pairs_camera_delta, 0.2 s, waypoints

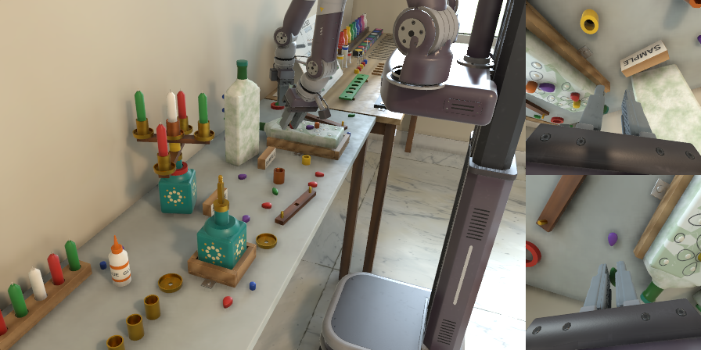R 67 -255 1622, -3 87 49, 20 49 -85, 13. L 77 -152 1381, -34 59 73, -88 9 -48, 28. Base. Camera 659, 2 -87 -49

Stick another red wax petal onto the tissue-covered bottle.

R: position x=+50 y=+9 z=-44 rotation rx=+0.2 ry=-6.1 rz=-3.6 grip=-5 | L: position x=-5 y=+60 z=-99 rotation rx=-12.6 ry=+5.0 rz=+5.4 | base forward=+0 left=+0 turn_left=+0.0
